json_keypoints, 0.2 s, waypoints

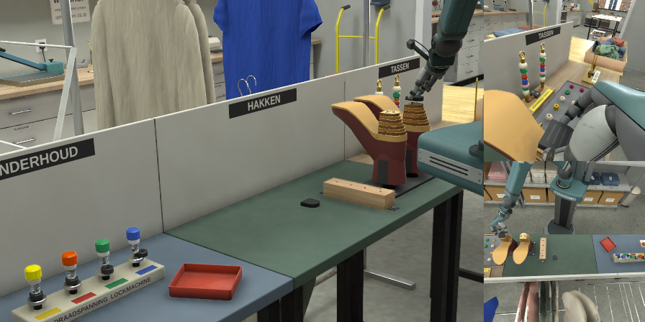R 680 -216 1063, 45 31 -84, 51 -86 -4, 25, tips 15 17 124, 14 71 125, 7 44 67. Base. Camera -924 1005 1440, 89 -36 -28, -39 -92 -4
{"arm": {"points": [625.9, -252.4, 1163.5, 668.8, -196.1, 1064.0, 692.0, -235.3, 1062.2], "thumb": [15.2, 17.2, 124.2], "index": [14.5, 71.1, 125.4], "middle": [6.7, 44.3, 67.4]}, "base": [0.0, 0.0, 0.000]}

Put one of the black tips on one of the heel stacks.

{"arm": {"points": [624.8, -255.5, 1159.7, 674.0, -203.2, 1062.4, 688.3, -229.9, 1060.0], "thumb": [15.2, 22.5, 123.5], "index": [15.5, 65.4, 124.5], "middle": [6.7, 44.4, 67.1]}}
